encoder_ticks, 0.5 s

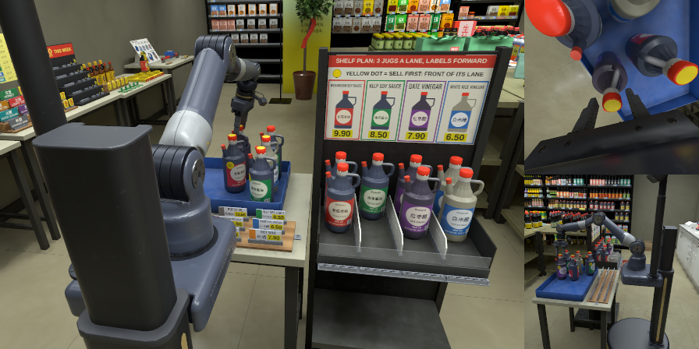R joints 4 61 40 13 78 94, 698 8 219, 4 21 -98, -98 18 0, 52. Torso joints 575. Base. Camera -561 -304 642, 89 16 -44, 17 -99 -2
2089,2746,2498,2191,2936,3119,52,575,0,0,2048

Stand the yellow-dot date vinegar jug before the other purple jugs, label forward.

2089,2747,2497,2190,2936,3119,0,575,0,0,2048
